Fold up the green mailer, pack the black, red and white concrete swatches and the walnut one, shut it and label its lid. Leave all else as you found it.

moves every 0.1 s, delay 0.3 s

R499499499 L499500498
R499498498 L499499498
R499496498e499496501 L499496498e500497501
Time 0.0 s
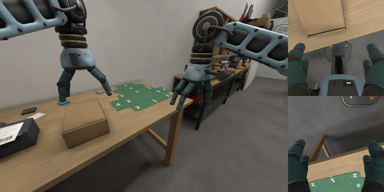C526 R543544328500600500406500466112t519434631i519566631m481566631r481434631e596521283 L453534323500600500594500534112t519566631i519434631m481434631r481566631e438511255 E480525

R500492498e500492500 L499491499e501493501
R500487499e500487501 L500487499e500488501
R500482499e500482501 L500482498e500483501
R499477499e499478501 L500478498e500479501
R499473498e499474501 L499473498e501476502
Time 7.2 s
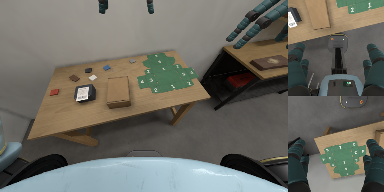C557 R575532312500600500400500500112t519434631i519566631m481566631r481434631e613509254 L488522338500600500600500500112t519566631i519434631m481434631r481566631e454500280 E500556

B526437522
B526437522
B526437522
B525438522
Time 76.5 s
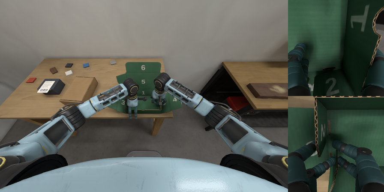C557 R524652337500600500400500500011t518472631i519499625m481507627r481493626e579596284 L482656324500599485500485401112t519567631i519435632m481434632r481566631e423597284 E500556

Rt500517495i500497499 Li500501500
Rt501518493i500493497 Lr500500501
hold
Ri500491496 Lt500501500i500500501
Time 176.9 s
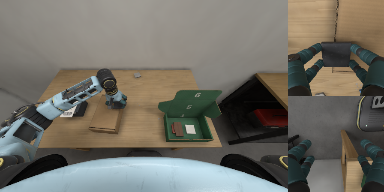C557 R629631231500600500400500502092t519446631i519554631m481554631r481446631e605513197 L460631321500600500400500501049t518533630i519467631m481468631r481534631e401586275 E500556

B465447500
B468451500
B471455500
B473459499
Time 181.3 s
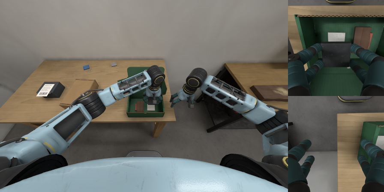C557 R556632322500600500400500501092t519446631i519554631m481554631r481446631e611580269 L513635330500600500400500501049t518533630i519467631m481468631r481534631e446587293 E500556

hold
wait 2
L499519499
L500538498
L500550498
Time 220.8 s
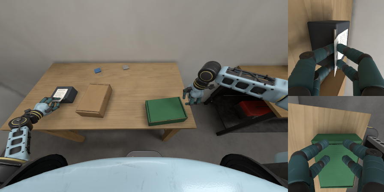C557 R567625323500600499513499401025t519479631i519520631m481520631r481479631e619555268 L348641333499541591499409541000t518507630i519495630m481496631r481507631e396602223 E500556

L502471487501500500500
L501467482502500500500
L501463478503500500500t500491496m500515492e498483474
L501468480503501500500e497483478
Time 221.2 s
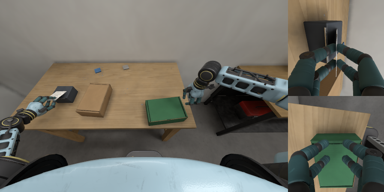C557 R567624324500600499513499401025t519479631i519520631m481520631r481479631e619555269 L349632331499541591499409541000t518507630i519495630m481496631r481507631e391595217 E500556

L501479487e497488486
Le499495494
L500496499501500500500
hold
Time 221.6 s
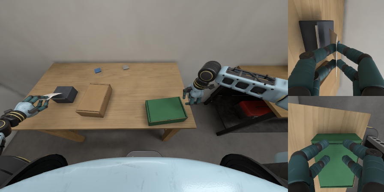C557 R567625324500600499513499401025t519479631i519520631m481520631r481479631e619555270 L349621324499538592499408538000t518507630i519495630m481496631r481507631e390590209 E500556

hold
hold
hold
L501500498
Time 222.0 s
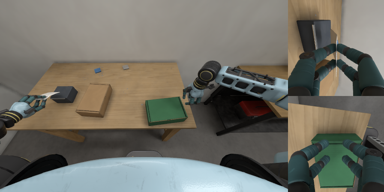C557 R567625324500600499513499401025t519479631i519520631m481520631r481479631e619555269 L349620324499538593499407538000t518507630i519495630m481496631r481507631e390590209 E500556

L502500498
hold
hold
hold
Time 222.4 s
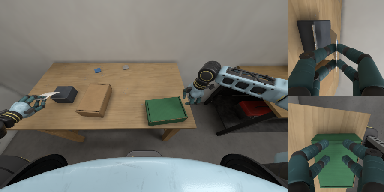C557 R567624324500600499513499401025t519479631i519520631m481520631r481479631e619555269 L349620324499538593499407538000t518507630i519495630m481496631r481507631e391590209 E500556

L524493498499504500500e496486490
L547487498498509501500e494477482
L567484497497515501500e492470480
L574485497496520501500e491471485
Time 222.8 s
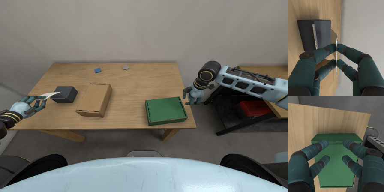C557 R567624324500600499513499401025t519479631i519520631m481520631r481479631e619555269 L349620323499538593499407538000t518507630i519495630m481496631r481507631e391589208 E500556

L577489497496523501500
L577493497496524500500
L577496498497525500500
L577498497497525500500e494495506
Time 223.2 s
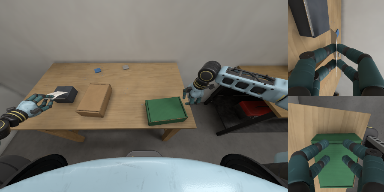C557 R567624324500600499513499401025t519479631i519520631m481520631r481479631e619555269 L370616323513541590507409541000t518507630i519495630m481496631r481507631e388579202 E500556

L577499497498525500500e493497511
L577499497498525500500e491498514
L577498497499525499500e486493521
L577499497499525499500e478480531
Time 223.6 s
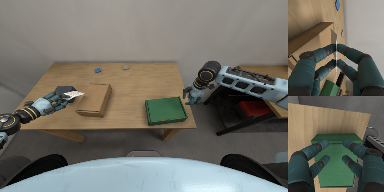C557 R567624324500600499513499401025t519479631i519520631m481520631r481479631e619555269 L399615322539545580520411540000t518507630i519495630m481496631r481507631e386576203 E500556

L577499497500525499500e473469542
L577500497500525498500e472464553
L577500497500525498500e476464564
L577500497501524497500e482461576
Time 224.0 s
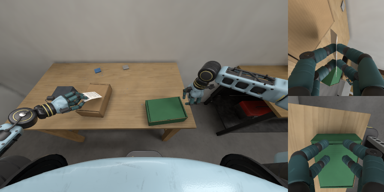C557 R567624324500600499513499401025t519479631i519520631m481520631r481479631e619555269 L424615321559546566530411534000t518507630i519495630m481496631r481507631e379571212 E500556

L576499497501524497500i500511494m500516491r500483491e491459586
L575501497502524497500
L575502498502524497500
L577503498503523496500
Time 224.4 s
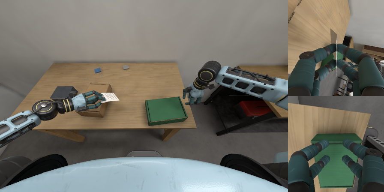C557 R567625324500600499513499401025t519479631i519520631m481520631r481479631e619555269 L450615320577543547535410524000t518507630i519495630m481496631r481507631e373558234 E500556

L579504498503523495500
L579506498503522494500e532529563
L579508497503518494500
L578510497502511496500
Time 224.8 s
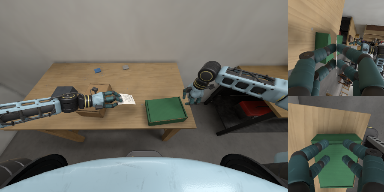C557 R567625324500600499513499401025t519479631i519520631m481520631r481479631e619555269 L471616320587540529538408514000t518507630i519495630m481496631r481507631e378552262 E500556

L577511497
L577512497501502499500
L577512496
L573511497
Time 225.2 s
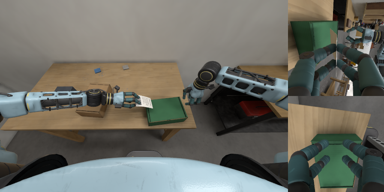C557 R567625323500600499513499401025t519479631i519520631m481520631r481479631e619555269 L497619318593535512535406505000t518507630i519495630m481496631r481507631e390563280 E500556

L552507497
L528503498
hold
hold
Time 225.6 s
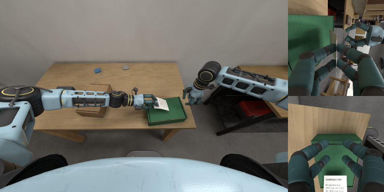C557 R567625323500600499513499401025t519479631i519520631m481520631r481479631e618555269 L524624317593534510534406504000t518507630i519495630m481496631r481507631e406573290 E500556

hold
hold
hold
hold
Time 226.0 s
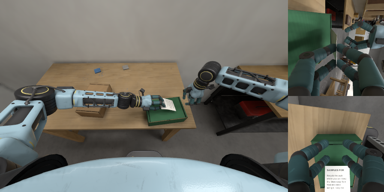C557 R567625323500600499513499401025t519479631i519520631m481520631r481479631e618555269 L526624317593534511534406504000t518507630i519495630m481496631r481507631e408574291 E500556

L499500500
hold
hold
hold
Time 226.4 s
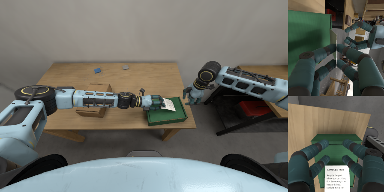C557 R567625323500600499513499401025t519479631i519520631m481520631r481479631e618555269 L526624318593534511534406504000t518507630i519495630m481496631r481507631e408574291 E500556

L498505499499500505500
R496500498 L497511499499500510500t500492497i500510496
R476503496 L496516498498500515500
R454507493 L496518499498500516500
R438511490 L496519499498500517500
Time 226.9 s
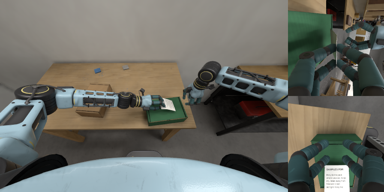C557 R566625323500600499513499401025t519479631i519520631m481520631r481479631e618555269 L526626318591540511540408505000t518507630i519495630m481496631r481507631e409571293 E500556

R434515489 L495519500498499517500i500511494
R446522491501500500500 L495518499498499517500
R461528493 L495517499498500517500
R477528495 L497512499499500512500
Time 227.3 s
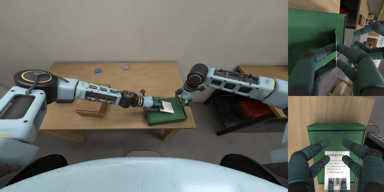C557 R548629321500600499513499401025t519479631i519520631m481520631r481479631e611558278 L525633317582556510556417507000t518506631i519495630m481496631r481507631e417560298 E500556

R488524497
R495519498e495505504 L499502499500500503500
R497514498
R499508499
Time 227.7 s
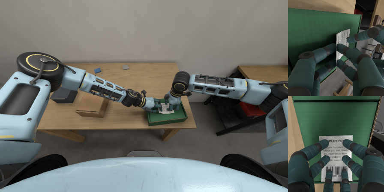C557 R540637320500600500513500401025t519479631i519520631m481520631r481479631e605563284 L523637317575566509565425509000t518506631i519495630m481496631r481507631e425551302 E500556

L499498499
hold
hold
L499496499t500496498i500505498m500509496r500491496
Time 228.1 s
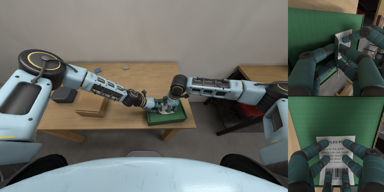C557 R539639320499600500513501401025t519479631i519520631m481520631r481480630e604563285 L523638318573567509567426509000t518507631i519495630m481496631r481507631e426550302 E500556

L498495499t500499500i500499500m500501500r500501500
Rm500500501 L498495499t500502500i500498500m500498500r500502500
Rr500499502 L497494499t500504500i500497500m500496500r500504500
Rr500498502 L492490499t500511500i500490500m500489499r500510500
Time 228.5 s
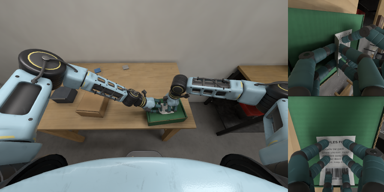C557 R539639320499600500513501401025t519479631i519520631m481521631r481480630e604563285 L524637318573567509567426508000t518507631i519493630m481494632r481508631e427550302 E500556

L486485498t500516500i500483500m500483497r500515500
L476479496t500513500m500484496r500513500
Ri500501500 L466474494i500491500m500488496
L459470492m500496496
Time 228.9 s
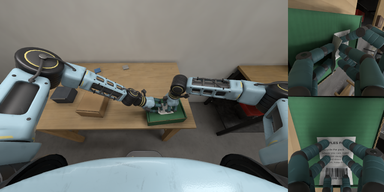C557 R539639320499600500513501401024t518480631i519520631m481520631r481481631e604563285 L522635318574567510566426508016t518517631i519484631m481481633r481516631e425547302 E500556

Rr500496502 L454468491m500502499
Rr500495502 L452470488m500505501
L454472486i500501500m500506502
Rr500495501 L468481488
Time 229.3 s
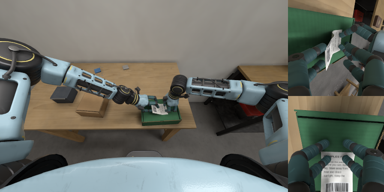C557 R539640320499600501513501401025t519480631i519521631m481520632r481483630e604563285 L511626316574567510566425508033t518524631i519475631m481470629r481524631e414539297 E500556

Rm500500499
R501504499r500494501
hold
hold
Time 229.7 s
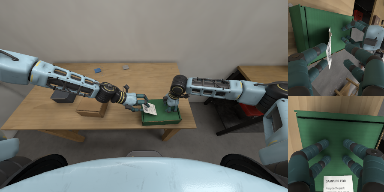C557 R540640320500600501513501401025t518479631i519521631m481521632r481481631e605563286 L499619313574567510566425508032t518524631i519475631m481475631r481524631e405531290 E500556

Rt500499501 L500497499500500497500
Rr500493502 L500494499500500495500
L499492499501500492500
Rr500493502 L499491499501500492500
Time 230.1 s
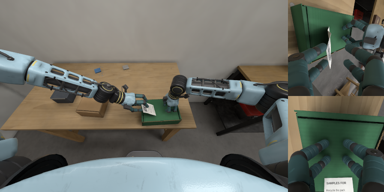C557 R539640320500600501513501401025t518480631i519521631m481521631r481481631e604563286 L499619312574566509566425509032t518524631i519476631m481476631r481524631e404531290 E500556

L499491500501500491500
Rt500499501 L499491500500500491500
L499491500500500491500i500500499
Rr500493501 L499491500501500491500
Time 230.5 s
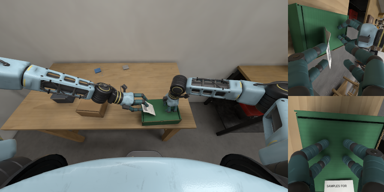C557 R539640320500600501513501401025t518479631i519521631m481521631r481480631e604563286 L499615312581559510558419508032t518524631i519476631m481476631r481524631e398536287 E500556

L500491499501500492500e488515491
Rr500493501 L500492500501500492500i500499500e490514492
L500494500
hold
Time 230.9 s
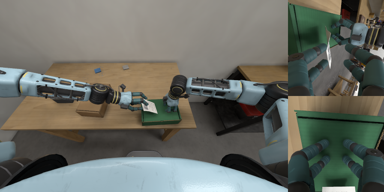C557 R539640320500600501513501401025t519480631i519521631m481521631r481479631e604563286 L499613312585551510551414507032t518524631i519476630m481476631r481524631e393542283 E500556

hold
hold
Rr500496502
Li500500501
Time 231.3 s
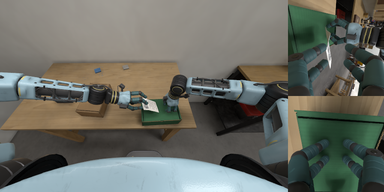C557 R539639320500600501513501401025t519480631i519521631m481521631r481478631e605563286 L498611312588547510547412507033t518524631i519475631m481476631r481524631e391544282 E500556

hold
Rr500497501
hold
hold
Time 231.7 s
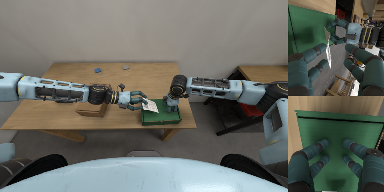C557 R539639320500600501513501401025t519480631i519521631m481521631r481478631e605563286 L498611312588547510547412507033t518524631i519475631m481476631r481524631e391544282 E500556

R502497499
R504489499499501500500r500498501 L502500500
R511480499500502500500 L511502502500502500500
R519473497501504500500r500502500 L522504504500504500500i500501499
R524470496502505500500t500501499r500503499 L531506506500505500500
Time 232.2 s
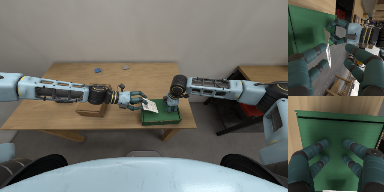C557 R540639320500600501513501401026t519479632i519521631m481521631r481477632e605562285 L498611312588547510547412507033t518524631i519475632m481476631r481524631e391544282 E500556

R525471496502505500500 L535506507500505500500
R518480497r500502499 L535507508500505500500
R510489498501502500500 L534507508500505499500
R503496499 L528511507
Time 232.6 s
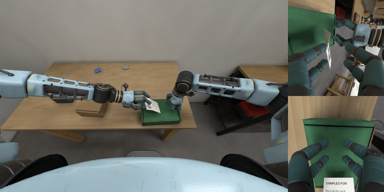C557 R545631319500600502509502400026t519479631i519521631m481521631r481478632e611558279 L505613314588547506547412505032t518524631i519476631m481476631r481524631e398545288 E500556

L520515505500503500500
L511518502i500499500
L503519500
L496519498501500501500
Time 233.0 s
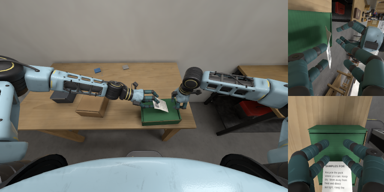C557 R549627319500600504506504400025t519480631i519521631m481521631r481479631e612557277 L516616316588547501547412503032t518524631i519476631m481476631r481524631e407549295 E500556

L493518498501499502500i500499501
L491517498500499503500
L491516499500500504500
L492516499500500505500
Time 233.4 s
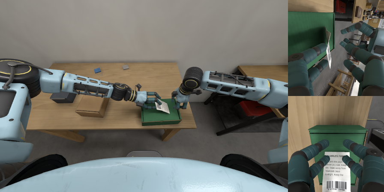C557 R549627319500600504506504400025t519480631i519521631m481521631r481479631e613557277 L517623317588548501548412502033t518524631i519475631m481476631r481524631e408554295 E500556

L494516499500500506500i500501500
L495515499500500507500
L495514498500500506500
L496510499500500505500
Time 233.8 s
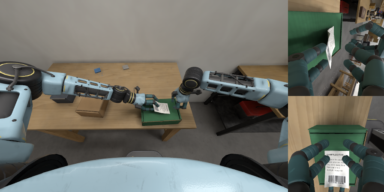C557 R549627319500600504506504400025t519480631i519521631m481521631r481479631e613557277 L514628317585552501552415502033t518524631i519475632m481476631r481524631e409554296 E500556

Li500501499
hold
hold
hold
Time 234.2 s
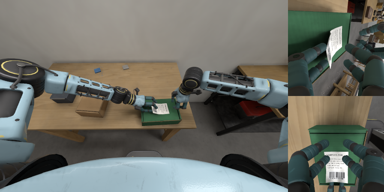C557 R549627319500600504506504400025t519480631i519521631m481521631r481479631e612557277 L513632317582557501557418503033t518524631i519475632m481476631r481524631e411553297 E500556

hold
Li500499500
L500500498
R500499498 L500500497
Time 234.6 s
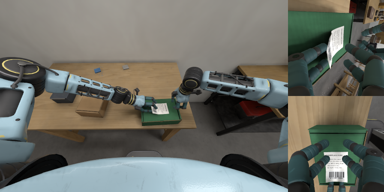C557 R549627319500600504506504400025t519480631i519521631m481521631r481479631e613557277 L513632317582558501557418503032t518524631i519476631m481476631r481524631e412552297 E500556

hold
L500499498
Li500499501
hold
